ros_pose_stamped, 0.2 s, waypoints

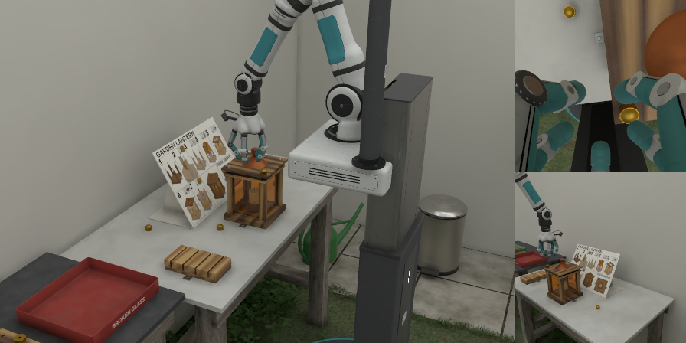R 409 -27 278, 0 -1 -100, -88 -48 0, 50, tips 0 -33 147, 31 -10 147, 20 27 147, -19 27 147, -31 -10 147. Base. Camera -486 1676 1073, 41 -81 -41, -89 -45 -1
pose: {position: {x: 0.4090, y: -0.0273, z: 0.2777}, orientation: {x: 0.860, y: -0.510, z: 0.003, w: 0.002}}
gripper: {position: 0.0500}
thumb: {thumb_x: 0.0000, thumb_y: -0.0332, thumb_z: 0.1468}
index: {index_x: 0.0311, index_y: -0.0102, index_z: 0.1469}
middle: {middle_x: 0.0195, middle_y: 0.0265, middle_z: 0.1466}
ring: {ring_x: -0.0190, ring_y: 0.0268, ring_z: 0.1468}
little: {little_x: -0.0311, little_y: -0.0100, little_z: 0.1467}
base: {forward: 0.0000, left: 0.0000, turn_left: 0.000}

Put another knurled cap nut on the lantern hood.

pose: {position: {x: 0.4484, y: 0.0040, z: 0.2539}, orientation: {x: 0.947, y: -0.320, z: -0.001, w: -0.001}}
gripper: {position: 0.0504}
thumb: {thumb_x: 0.0000, thumb_y: -0.0327, thumb_z: 0.1466}
index: {index_x: 0.0313, index_y: -0.0104, index_z: 0.1469}
middle: {middle_x: 0.0196, middle_y: 0.0263, middle_z: 0.1464}
ring: {ring_x: -0.0191, ring_y: 0.0267, ring_z: 0.1467}
little: {little_x: -0.0311, little_y: -0.0101, little_z: 0.1465}
base: {forward: 0.0001, left: 0.0006, turn_left: 0.000}
